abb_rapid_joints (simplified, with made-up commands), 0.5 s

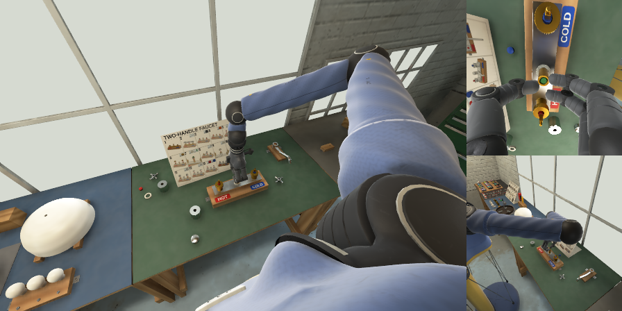R joints 96 62 -119 121 -68 -9 -21, 578 -387 125, -1 1 -100, -98 21 2, 12, tips 0 -20 159, 15 16 161, -15 13 159. Torso joints 879. Base. Camera 123 -55 847, 58 -40 -71, -57 -82 0
MoveAbsJ [95.9,61.9,-118.7,121.0,-68.4,-8.8,-21.1], v10, fine, tool0;
g_MoveTo 12.3;
Set_thumb [0.0,-20.1,158.8];
Set_index [15.2,16.2,160.6];
Set_middle [-15.2,13.4,158.8];
Set_torso [879.4];
Set_base [0.0,0.0,0.0];

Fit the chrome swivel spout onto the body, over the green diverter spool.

MoveAbsJ [96.3,62.3,-118.5,120.9,-68.7,-8.3,-20.7], v10, fine, tool0;
g_MoveTo 23.8;
Set_thumb [0.0,-25.7,158.8];
Set_index [15.2,24.5,160.1];
Set_middle [-15.2,23.9,159.8];
Set_base [0.0,0.1,0.0];
